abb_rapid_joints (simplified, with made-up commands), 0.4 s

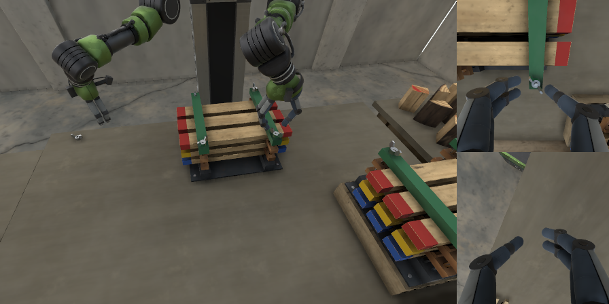R joints 39 -3 92 -38 -100 -76, 298 -485 119, 0 1 -100, 84 55 1, 30, tips 0 -24 146, 12 23 147, -12 23 146. L joints -28 16 82 -39 -111 -77, 515 59 204, 0 0 -100, 9 100 0, 38, tips 0 28 146, 12 -27 146, -12 -27 147. Torso joints 825. Base. Camera 969 -178 629, -64 14 -75, 19 98 3
T_ROB_R: MoveAbsJ [39.5,-3.5,92.0,-38.1,-100.0,-75.7], v10, fine, tool0;
T_ROB_R: g_MoveTo 29.6;
T_ROB_R: Set_thumb [0.0,-24.0,145.6];
T_ROB_R: Set_index [11.5,22.8,146.9];
T_ROB_R: Set_middle [-11.5,22.8,146.2];
T_ROB_L: MoveAbsJ [-28.4,16.3,81.8,-39.2,-111.1,-77.0], v10, fine, tool0;
T_ROB_L: g_MoveTo 37.6;
T_ROB_L: Set_thumb [0.0,27.7,145.5];
T_ROB_L: Set_index [11.5,-27.1,146.3];
T_ROB_L: Set_middle [-11.5,-26.9,146.8];
Set_torso [824.8];
Set_base [0.0,0.0,0.0];

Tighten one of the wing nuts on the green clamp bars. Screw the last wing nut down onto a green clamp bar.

T_ROB_R: MoveAbsJ [50.1,7.9,74.4,-35.7,-100.9,-64.6], v200, fine, tool0;
T_ROB_R: g_MoveTo 29.7;
T_ROB_R: Set_thumb [0.0,-24.2,145.6];
T_ROB_R: Set_index [11.5,22.4,146.3];
T_ROB_R: Set_middle [-11.5,22.7,146.3];
T_ROB_L: g_MoveTo 37.4;
T_ROB_L: Set_thumb [0.0,27.9,145.6];
T_ROB_L: Set_index [11.5,-27.2,146.3];
T_ROB_L: Set_middle [-11.5,-27.0,146.7];
Set_base [0.0,0.1,0.0];
